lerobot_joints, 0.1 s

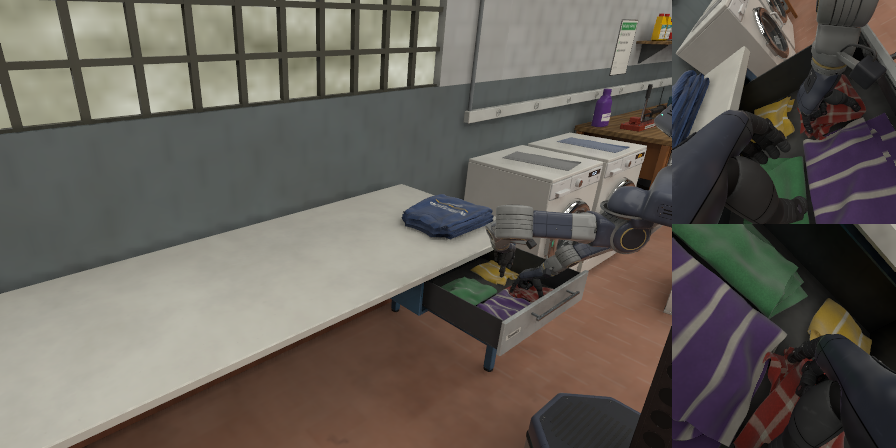R joints 39 40 -111 94 2 -65 73, 424 -36 641, 0 0 -100, 99 13 0, 71, tips 15 -12 122, 15 105 124, 6 44 74, -10 40 66, -21 39 60. L joints 52 94 -117 100 -58 29 132, 443 121 803, 2 -5 -100, -31 95 -6, 52, tips 15 -13 124, 21 -80 125, 4 -80 125, -13 -81 122, -28 -82 110. Torso joints 491. Base. Camera -324 1504 1611, 72 -57 -40, -62 -79 0
{"right_j1.pos": 39.5, "right_j2.pos": 39.6, "right_j3.pos": -110.9, "right_j4.pos": 94.1, "right_j5.pos": 1.5, "right_j6.pos": -65.4, "right_j7.pos": 73.0, "right_grip.pos": 74, "right_thumb_x.pos": 15.4, "right_thumb_y.pos": -11.7, "right_thumb_z.pos": 122.2, "right_index_x.pos": 15.3, "right_index_y.pos": 104.8, "right_index_z.pos": 123.7, "right_middle_x.pos": 6.0, "right_middle_y.pos": 43.7, "right_middle_z.pos": 74.5, "right_ring_x.pos": -10.4, "right_ring_y.pos": 40.0, "right_ring_z.pos": 66.2, "right_little_x.pos": -21.3, "right_little_y.pos": 39.0, "right_little_z.pos": 59.9, "left_j1.pos": 51.6, "left_j2.pos": 93.8, "left_j3.pos": -116.7, "left_j4.pos": 100.1, "left_j5.pos": -58.3, "left_j6.pos": 29.4, "left_j7.pos": 131.9, "left_grip.pos": 54, "left_thumb_x.pos": 14.7, "left_thumb_y.pos": -13.3, "left_thumb_z.pos": 124.4, "left_index_x.pos": 21.4, "left_index_y.pos": -79.6, "left_index_z.pos": 125.1, "left_middle_x.pos": 4.1, "left_middle_y.pos": -80.3, "left_middle_z.pos": 125.1, "left_ring_x.pos": -12.9, "left_ring_y.pos": -81.1, "left_ring_z.pos": 121.7, "left_little_x.pos": -27.8, "left_little_y.pos": -82.5, "left_little_z.pos": 109.7, "t1.pos": 490.8, "forward.pos": 0.0, "left.pos": 0.0, "turn_left.pos": 0.0}

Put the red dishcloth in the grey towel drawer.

{"right_j1.pos": 39.5, "right_j2.pos": 39.3, "right_j3.pos": -110.9, "right_j4.pos": 93.6, "right_j5.pos": 1.4, "right_j6.pos": -65.7, "right_j7.pos": 73.1, "right_grip.pos": 73, "right_thumb_x.pos": 15.1, "right_thumb_y.pos": -11.3, "right_thumb_z.pos": 122.1, "right_index_x.pos": 15.3, "right_index_y.pos": 104.0, "right_index_z.pos": 123.7, "right_middle_x.pos": 6.0, "right_middle_y.pos": 43.7, "right_middle_z.pos": 74.6, "right_ring_x.pos": -9.9, "right_ring_y.pos": 40.0, "right_ring_z.pos": 66.5, "right_little_x.pos": -21.0, "right_little_y.pos": 39.0, "right_little_z.pos": 60.0, "left_j1.pos": 51.6, "left_j2.pos": 93.8, "left_j3.pos": -116.7, "left_j4.pos": 100.0, "left_j5.pos": -58.3, "left_j6.pos": 29.5, "left_j7.pos": 131.9, "left_grip.pos": 54, "left_thumb_x.pos": 14.8, "left_thumb_y.pos": -13.1, "left_thumb_z.pos": 124.4, "left_index_x.pos": 21.4, "left_index_y.pos": -79.4, "left_index_z.pos": 125.2, "left_middle_x.pos": 4.1, "left_middle_y.pos": -79.9, "left_middle_z.pos": 125.1, "left_ring_x.pos": -12.8, "left_ring_y.pos": -81.3, "left_ring_z.pos": 121.7, "left_little_x.pos": -27.8, "left_little_y.pos": -82.6, "left_little_z.pos": 109.7, "t1.pos": 490.6, "forward.pos": 0.0, "left.pos": -0.1, "turn_left.pos": 0.0}
